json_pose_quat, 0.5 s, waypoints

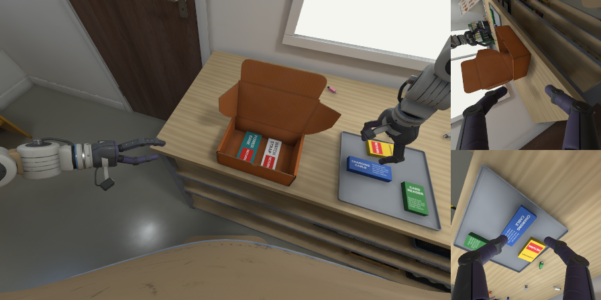R 383 -426 923, 5 -17 -98, 97 25 0, 63, tips 0 -40 146, 0 40 147. L 367 192 936, 36 -83 -43, 1 47 -88, 65, tips 0 41 146, 0 -40 147. Base. Head 0 58. Camera 87 0 1399, 52 0 -85, 0 -100 0
{"right": {"position": [0.383, -0.426, 0.923], "rotation": [0.073, 0.609, 0.788, -0.054], "gripper": 0.063, "thumb": [0.000, -0.040, 0.146], "index": [0.000, 0.040, 0.147]}, "left": {"position": [0.367, 0.192, 0.936], "rotation": [0.159, -0.090, 0.842, -0.507], "gripper": 0.065, "thumb": [0.000, 0.041, 0.146], "index": [0.000, -0.040, 0.147]}, "base": [0.000, 0.000, 0.000], "head": [0.001, 1.019]}

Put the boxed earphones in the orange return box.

{"right": {"position": [0.433, -0.534, 0.910], "rotation": [0.052, 0.786, 0.612, -0.069], "thumb": [0.000, -0.039, 0.146]}, "left": {"rotation": [0.159, -0.091, 0.842, -0.508], "index": [0.000, -0.041, 0.147]}}
